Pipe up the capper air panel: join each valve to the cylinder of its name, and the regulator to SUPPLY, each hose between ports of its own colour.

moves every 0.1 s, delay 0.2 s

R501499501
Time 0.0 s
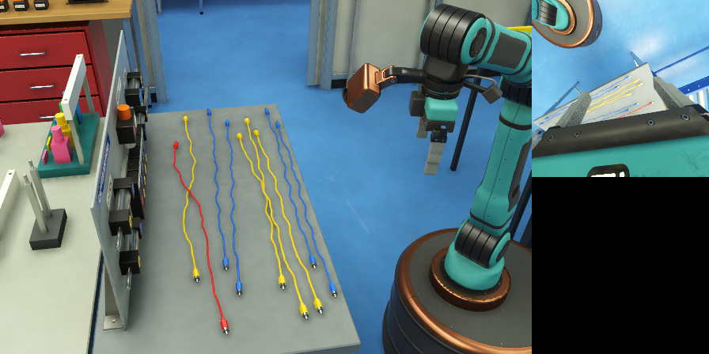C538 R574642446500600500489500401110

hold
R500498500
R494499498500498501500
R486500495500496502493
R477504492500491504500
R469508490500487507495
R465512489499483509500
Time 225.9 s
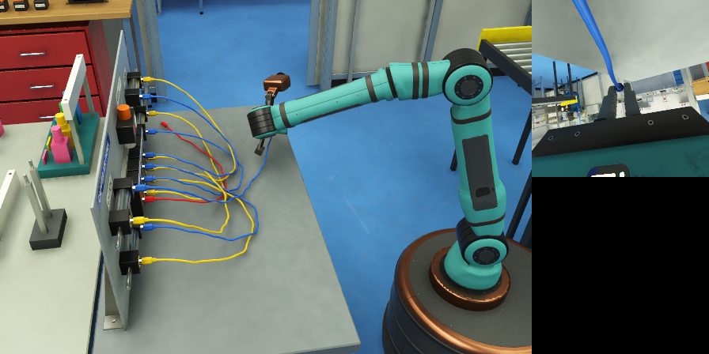C538 R505727610512557581401500515014

R484471477500476501500
R481474475500476501500
R478477474500476501500
R477479474500477500500
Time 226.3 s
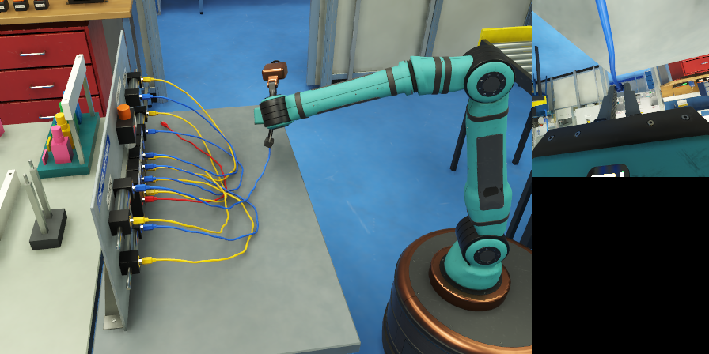C538 R501716604490557581401500487014

R475482473500477500500
R474484473500476500500
R473485474499476501500
R473486474499476501500
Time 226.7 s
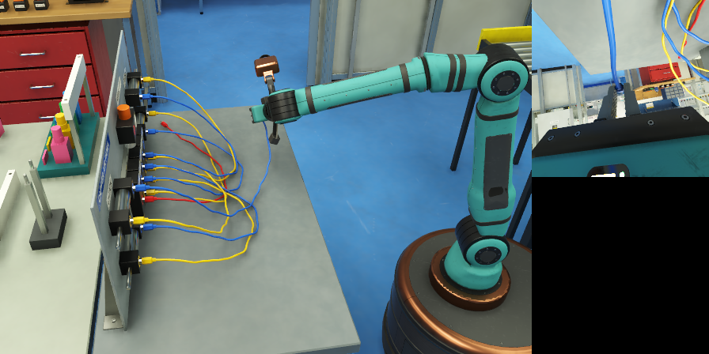C538 R492708594467557575408501460014

R471488475499477501500
R470489475500476501500
R469490476500476501500
R469491476499476501500
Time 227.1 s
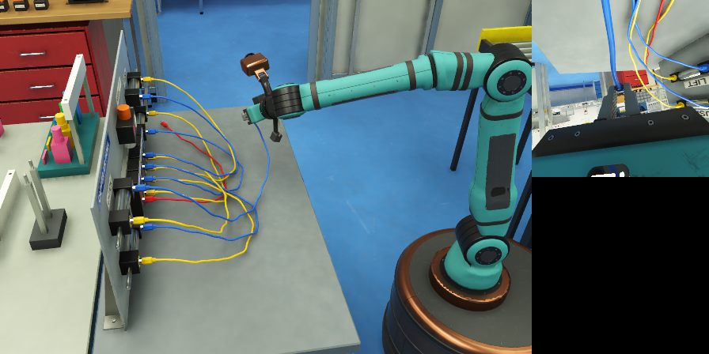C538 R482704585447557563424501435014

R469492476499477501500
R468493477499477501500
R467493478500477501500
R467494479500476500500
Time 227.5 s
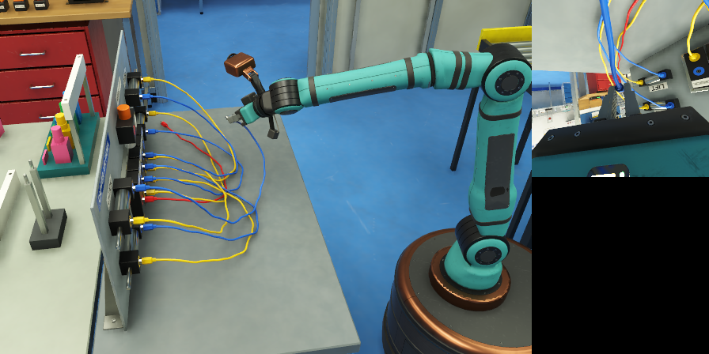C538 R471701576431557545445500416014

R466494479499476500500
R466495479499476500500
R465495480499477501500
R464496480499477501500
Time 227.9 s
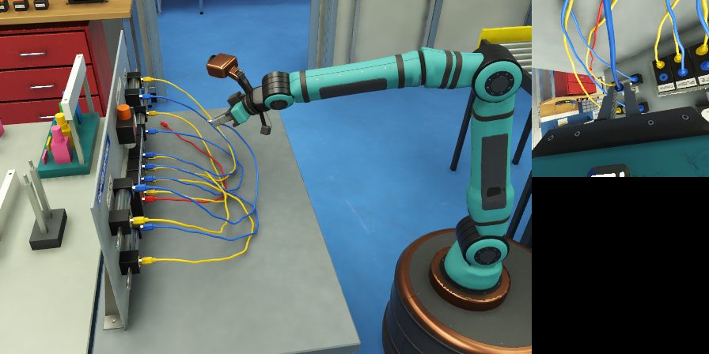C538 R459699568422558524471501404014

R461498480499477501500
R457499479499479501500
R454501480499483501500
R454503481499488500500
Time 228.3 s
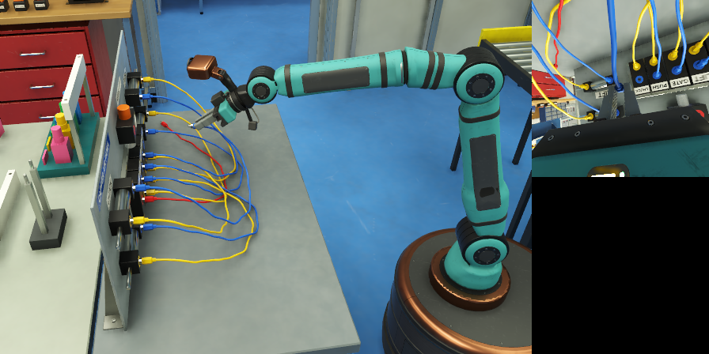C538 R447697561418558501499500400014

R462504485
R472503489
R485501494
hold
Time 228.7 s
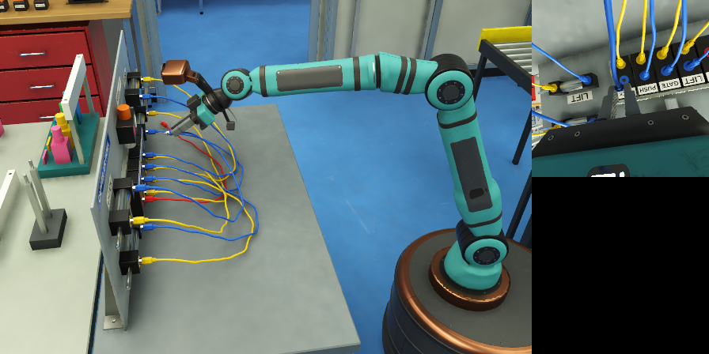C538 R430699555419558487515500401014

R499499499
hold
hold
hold
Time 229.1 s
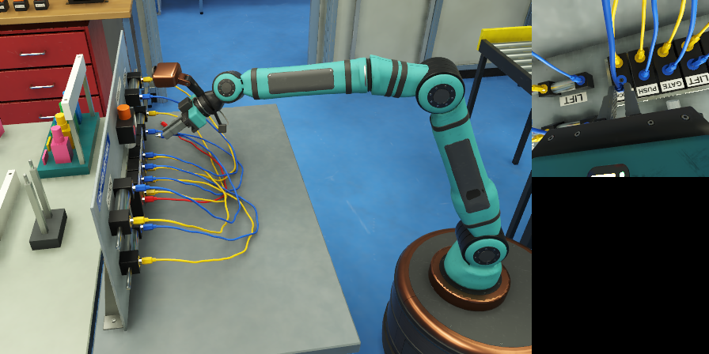C538 R426699553419557487516500401014

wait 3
R499501500
R496504500
R489510499
R484515498
R482515497
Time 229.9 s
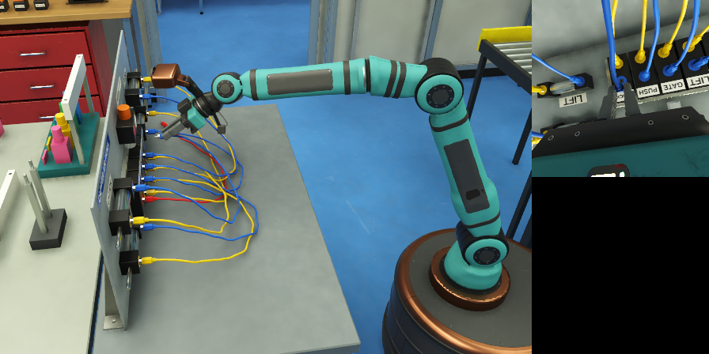C538 R425701553419557487516500401014

R483511497
R487504498
R489501498500500501500
R490499498
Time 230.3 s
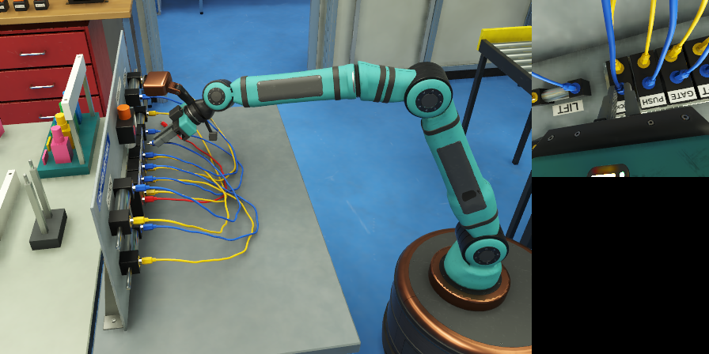C538 R419706552419558487516500401014

R490498498500500502500
R488498498
R486498498500500503500
R486499498500500504500
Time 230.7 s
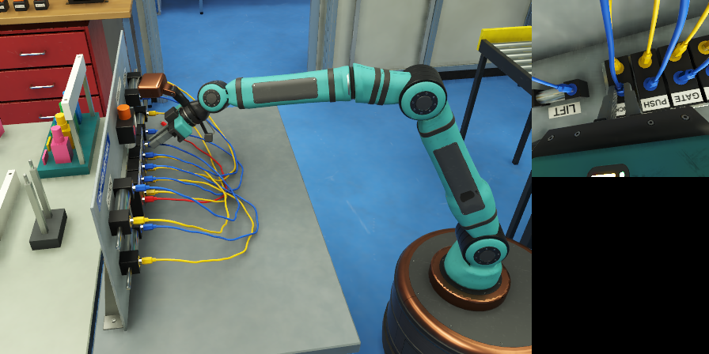C538 R416706552419558487516500401014

R489499498
hold
R489499499
hold
hold
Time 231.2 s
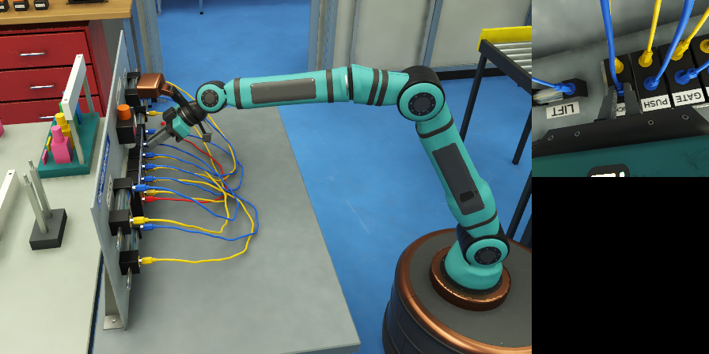C538 R415706551419558487516500401014

R496499500500500502500
R503499500
R504499501500501501500
hold
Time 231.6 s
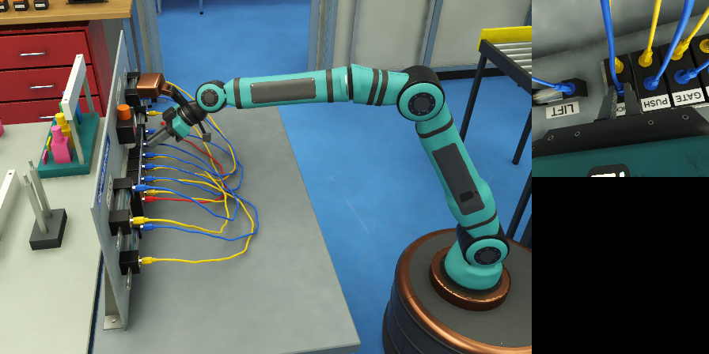C538 R415706551420558487516500401014

hold
hold
R503499500500500499516
hold
hold
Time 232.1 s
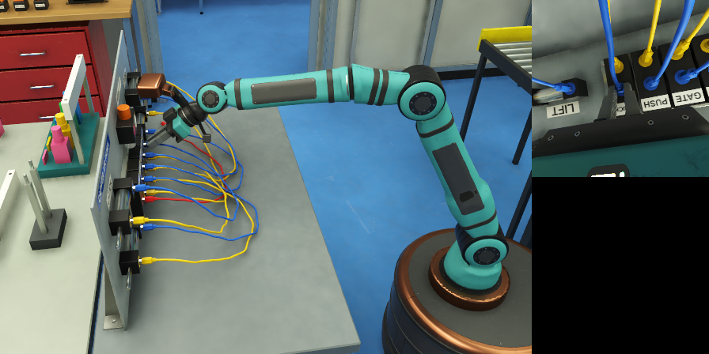C538 R415706551419557487516500401014

hold
hold
hold
R502498501
R503497501
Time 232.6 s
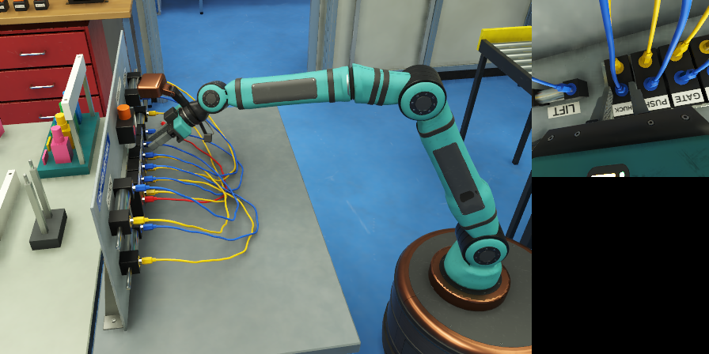C538 R416706552419558487515500401030

R509494502
R516491503
R528485507
R538480511500502501500
R547479520500505500500
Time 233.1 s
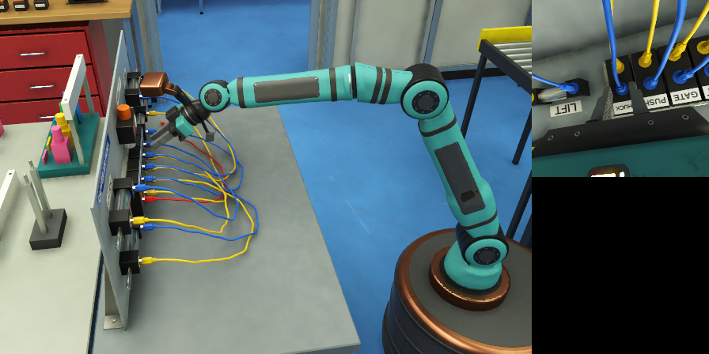C538 R418706552419558487515500401030

R551480527500507500500
R552484537500509500500
R551487544500510500500
R546491551500512500500
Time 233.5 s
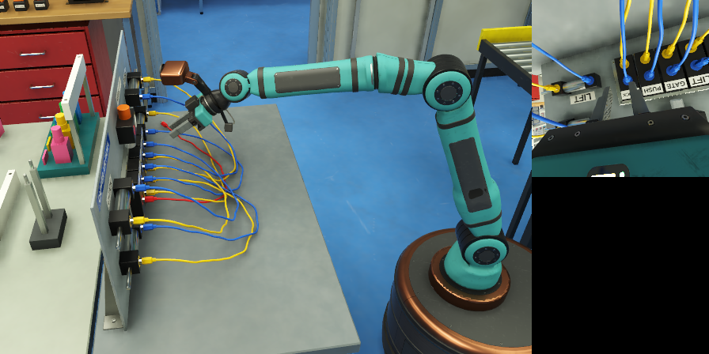C538 R433699558418557491511500401030

R540493557500512499500
R531497561500512499500
R522499565501512499500
R510502567501512500500
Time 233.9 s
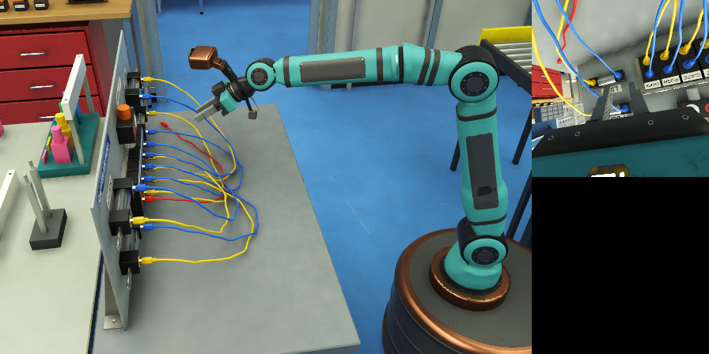C538 R449695575418557502498499400030

R498504567501512500500
R484507565500512500500
R474508562500512500500
R464510556501512500500
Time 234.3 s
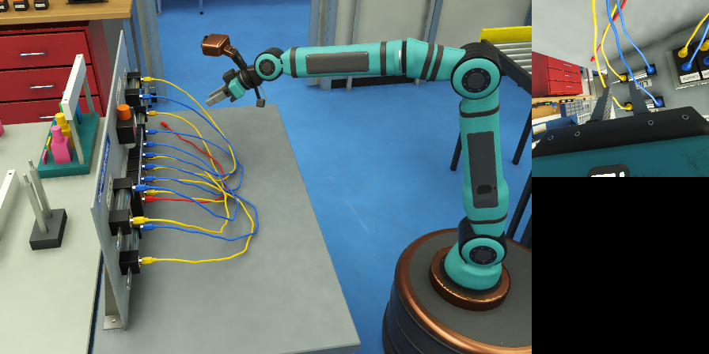C538 R454696599419557513484500401030

R457512550501512500500
R450514543501512500500
R446516538501511500500
R444519531501511501500
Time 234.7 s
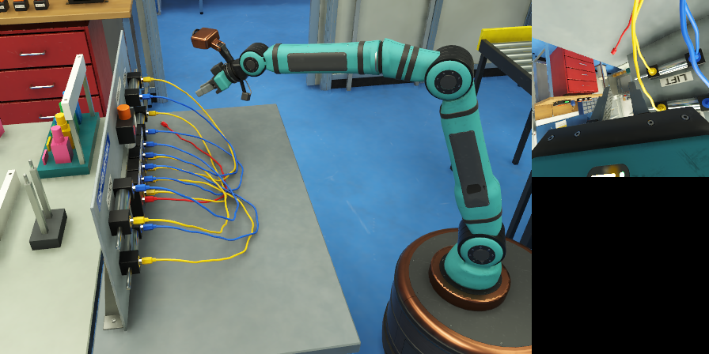C538 R443700619422558525470500405030

R444522524501511501500
R448528515501510501500
R455532508500508500500
R469532500
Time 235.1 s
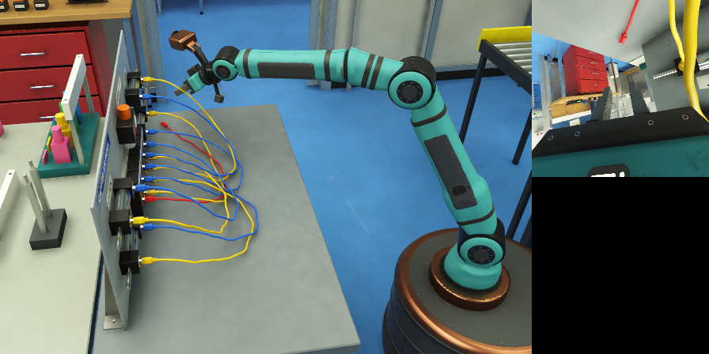C538 R423707632426558535457500410030

R481527495500502501500
R492517494501501501500
R498509496
hold
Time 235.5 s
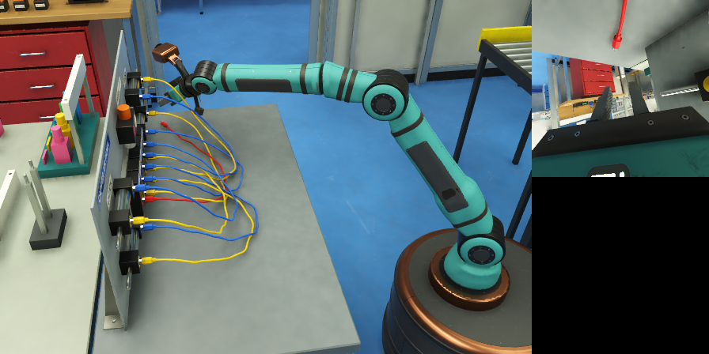C538 R410719633429558540451500413030

hold
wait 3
R500501499
R499505499500500500507
R496517499
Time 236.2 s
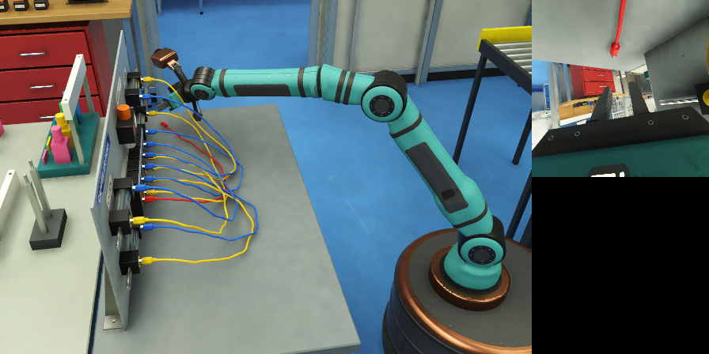C538 R409721633429557541450500413030

R494527500500499500509
R496533499
R500532498
R504525497
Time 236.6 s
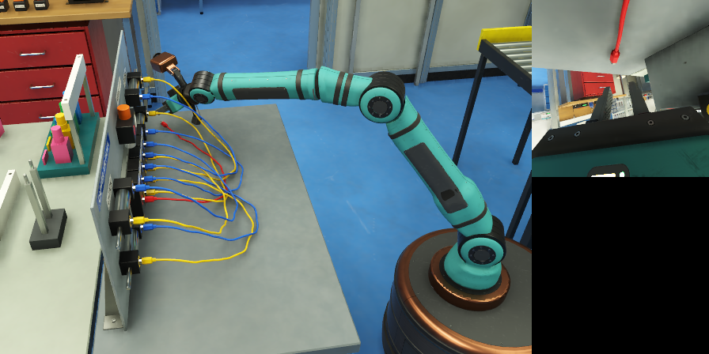C538 R408727633429557541450500413030

R506519496
R505511497
R504505497
hold
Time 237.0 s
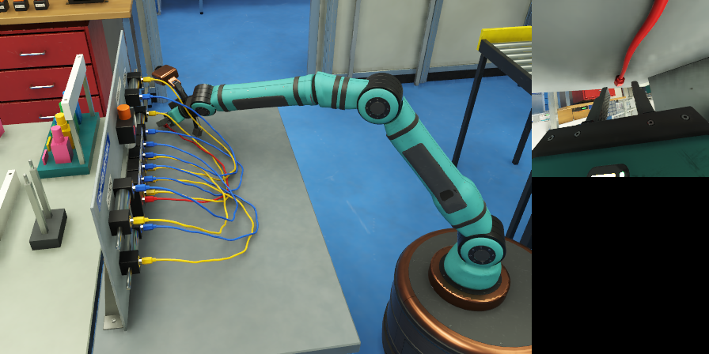C538 R408737632429557540451500413039

R501499499
hold
R501499499500500500461
hold
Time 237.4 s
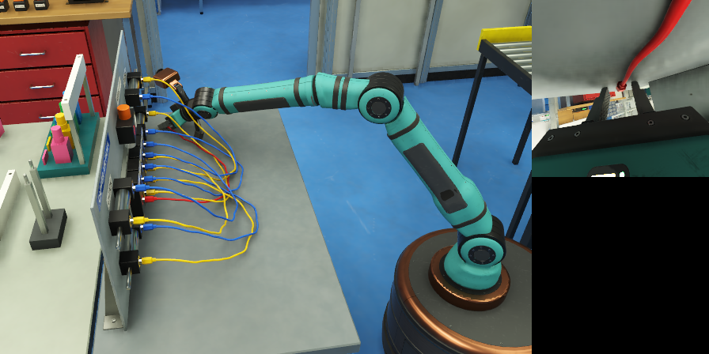C538 R409739632429557540451500413039

R501498499
hold
hold
hold
hold
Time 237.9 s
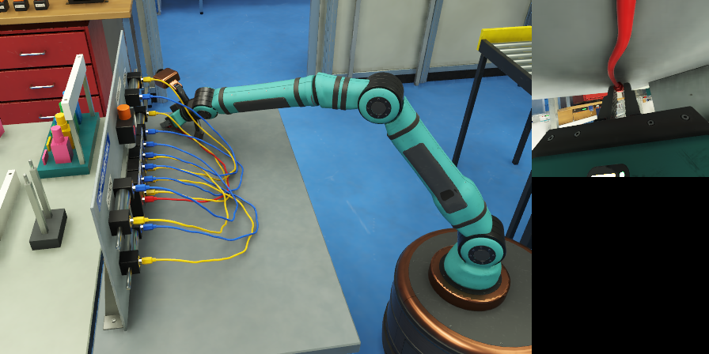C538 R409739632429558540451500413014

R501496499
R501489499
R503480499
R508468497500498500500
R514457494500496500500
R523449489500494500500
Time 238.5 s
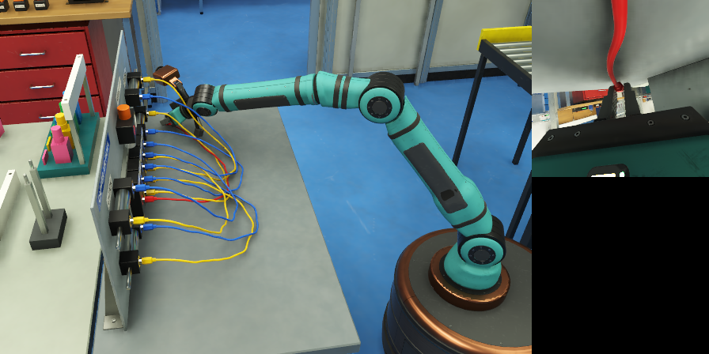C538 R409735632429558540451500413014

R531447485500493500500
R538449481500492500500
R542451478500492500500
R543453475500492500500
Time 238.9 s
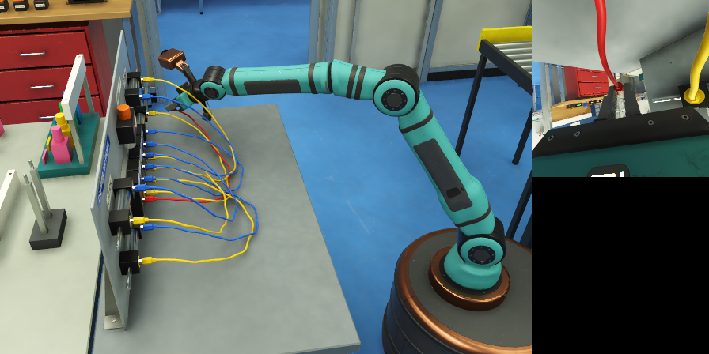C538 R417718628426558535458500409014

R544455473500492500500
R544456470500492500500
R543457468500491500500
R542458465499491500500
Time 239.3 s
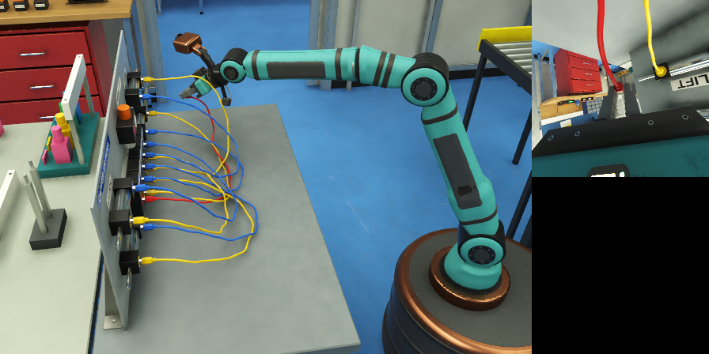C538 R432702619423557528467500406014

R541459463499491500500
R540460460500492500500
R538460458500492500500
R535462454500491500500
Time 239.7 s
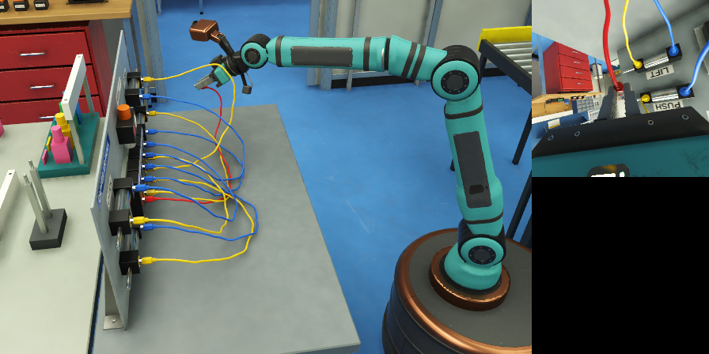C538 R447688607420557519477500403014

R532463451499491500500
R527465446499491500500
R522468444500491500500
R515471440500491500500
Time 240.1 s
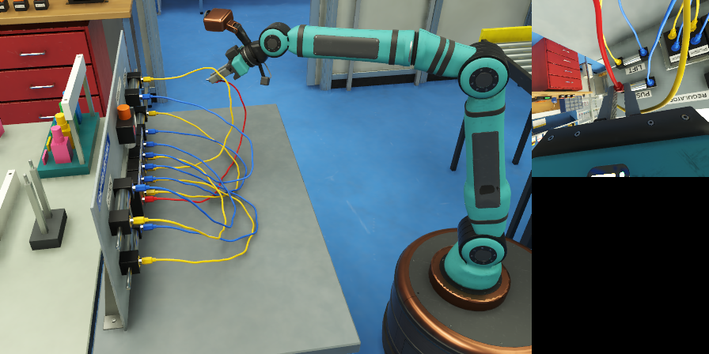C538 R459675591419557511487500401014

R510473439500491500500
R502478437499492500500
R495482436500491500500
R487487435500491500500
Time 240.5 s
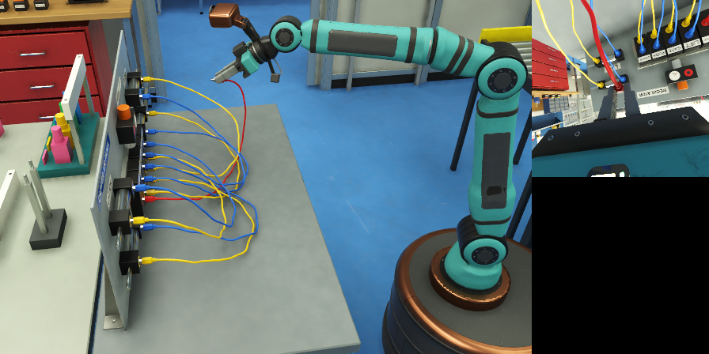C538 R464665570418557502497500400014

R480490437500491500500
R472496440499492500500
R466500443499492500500
R461504447499493500500
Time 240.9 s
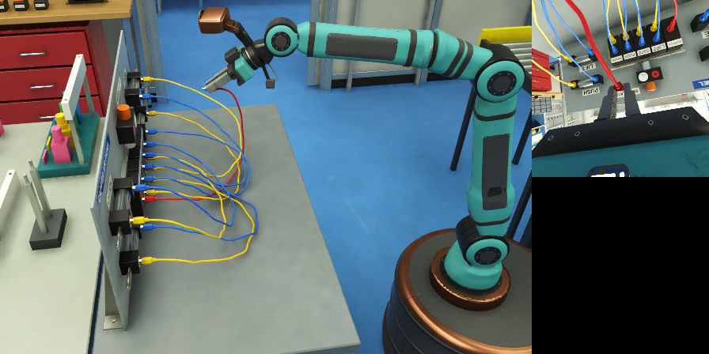C538 R459661548418557494507501400014

R458506452
R456508459500497501500
R458509467
R466508477
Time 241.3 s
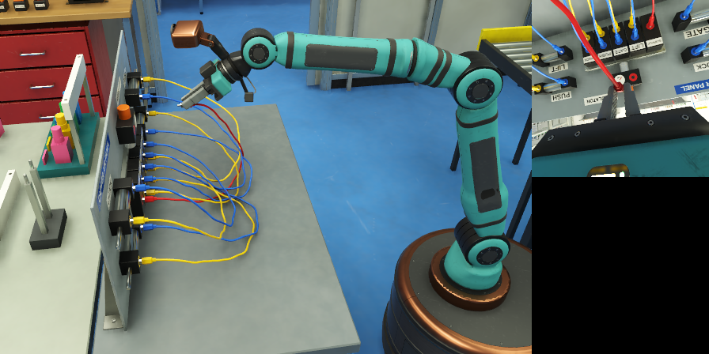C538 R444663529419558488515500401014

R476506486
R487502493
hold
R499498500
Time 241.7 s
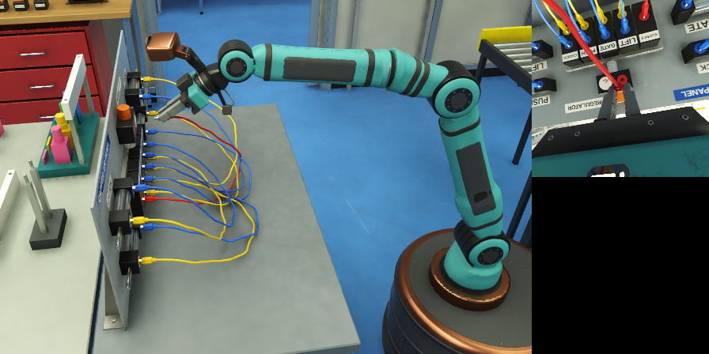C538 R432666521419557487516500401014

hold
hold
R501499501
hold
hold
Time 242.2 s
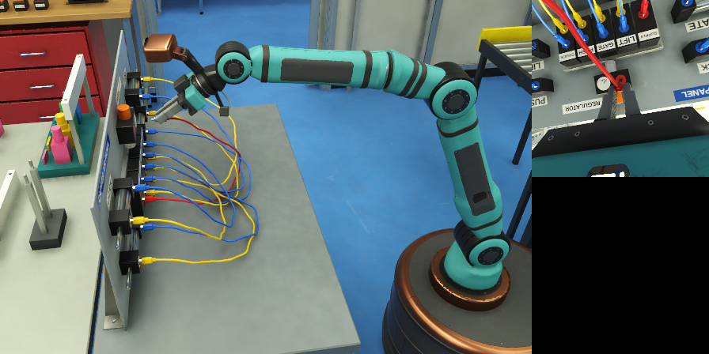C538 R431666520419557487516500401014

hold
hold
hold
R502498502
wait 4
R499500500
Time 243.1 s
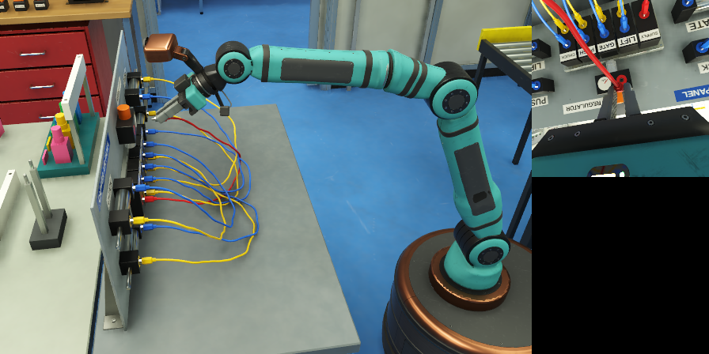C538 R432666521419557487516500401014

R495504499
R489511499
R484516498
R483515498
R484510498499500500500
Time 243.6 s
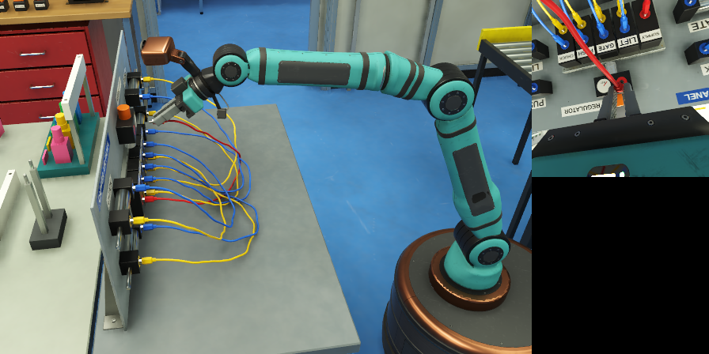C538 R429669520419557487516500401014

R487503498
R489501499
R490499499500500501500
R491499499
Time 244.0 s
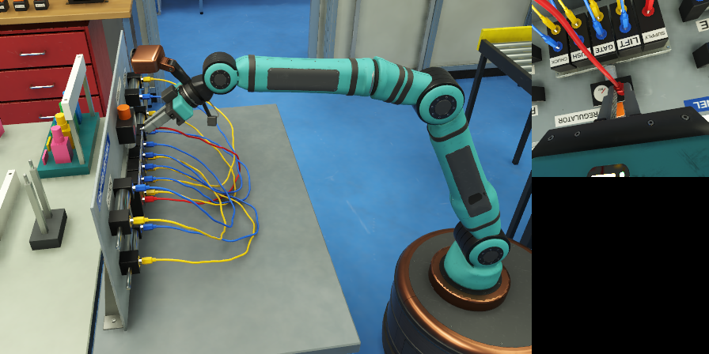C538 R423673519419557487516500401014

R490499499500500502500
R490499499
R492499499
R493499499
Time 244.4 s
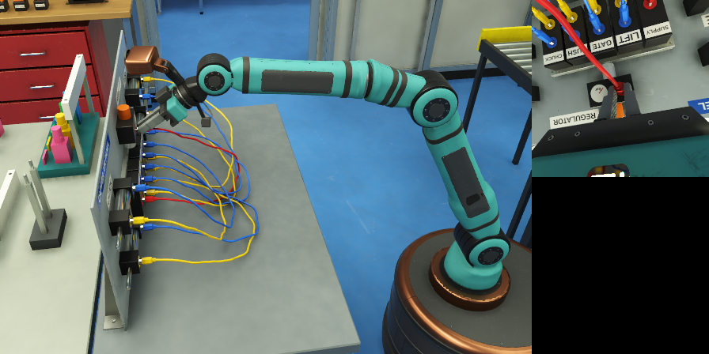C538 R420673519419557487516500401014

R493499499
hold
hold
hold
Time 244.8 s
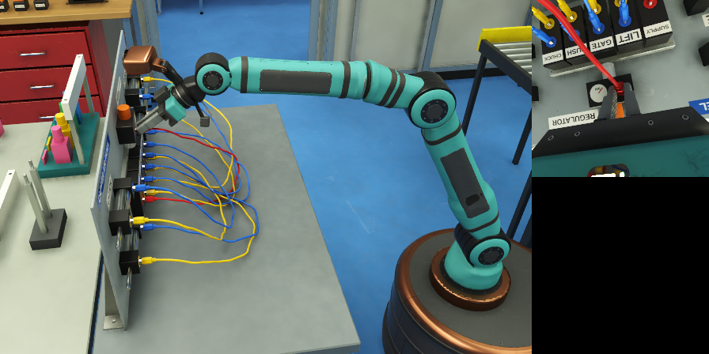C538 R419673519419557487516500401014

R492499499
R490499499
hold
R494499500
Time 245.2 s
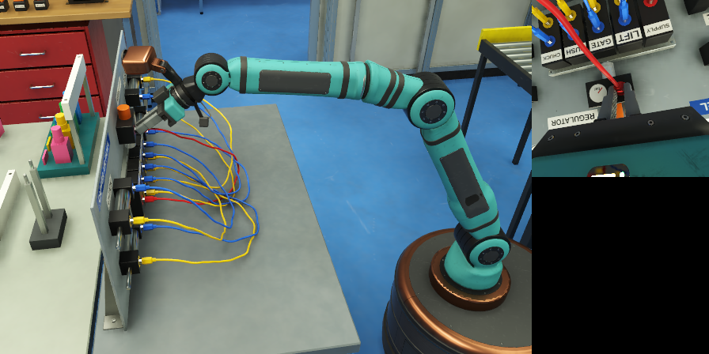C538 R418673519419557487516500401014

R500499500500500502500
R507498501500500501500
R508498501
hold
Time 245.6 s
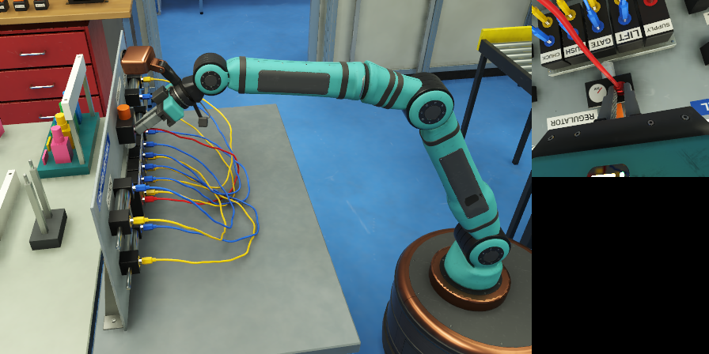C538 R418673519419557487516500401014

hold
R506498501
R504498501
R501498501
R498498500
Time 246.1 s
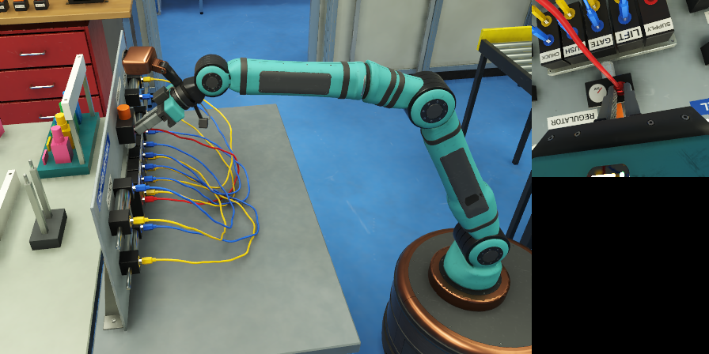C538 R418673518418556487515500401014

R495499500499500500500
R492499499499500502500
R491499499
R490499499
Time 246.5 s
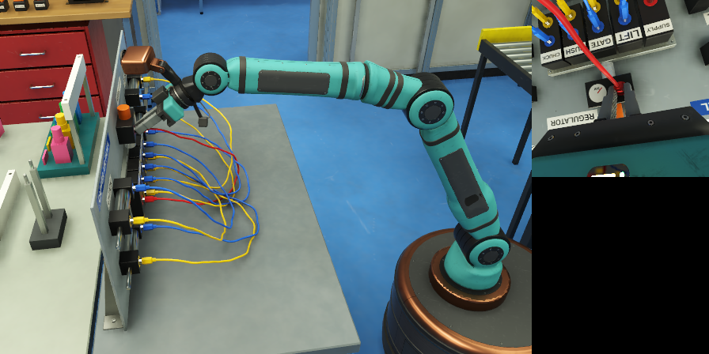C538 R418673519419557487516500401014

hold
R490499499
hold
hold
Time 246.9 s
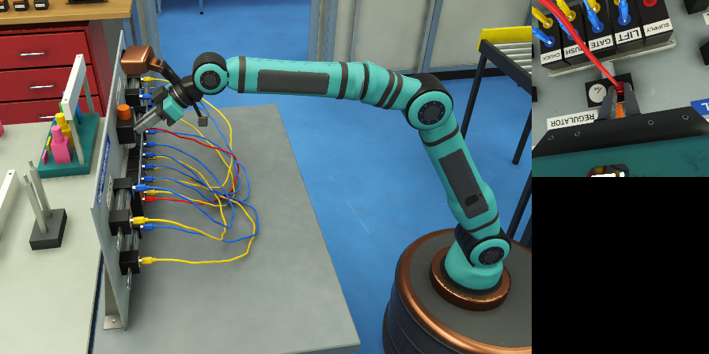C538 R418673518420558487516500401014

R497499500500500503500
R503498501500500502500
R504498501500500501500
hold
hold
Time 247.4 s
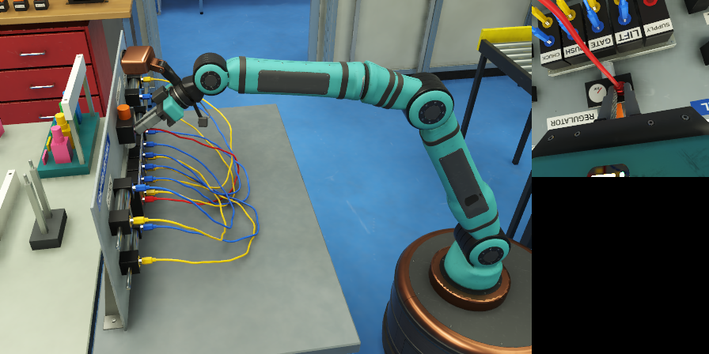C538 R418673518419557487516500401014

hold
R503498501500500500516
hold
hold
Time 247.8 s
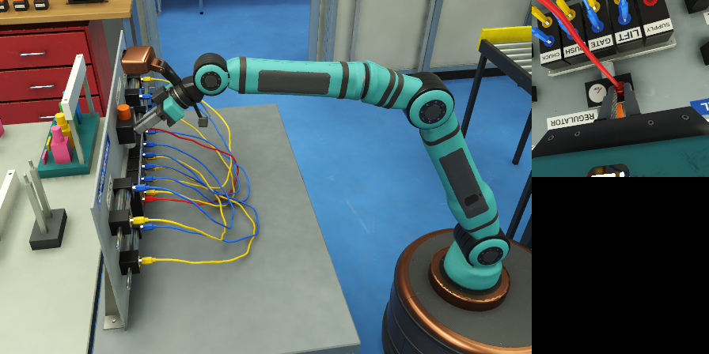C538 R418673518419557487516500401014

hold
hold
hold
R502498501
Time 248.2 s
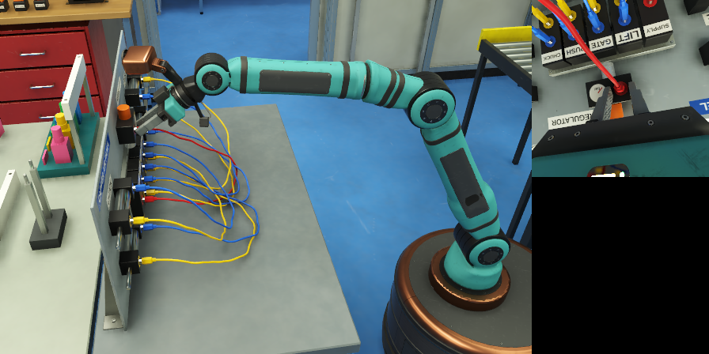C538 R419673519419557487516500401030

R505496501
R512493502
R521488504500500500506
R532481506
R540475507500500500509
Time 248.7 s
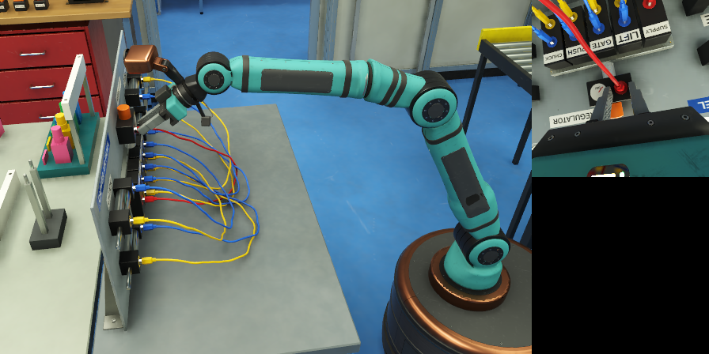C538 R421672519419557487516500401030

R548470508
R552467509500500500509
R555466509
R554466509500500499506
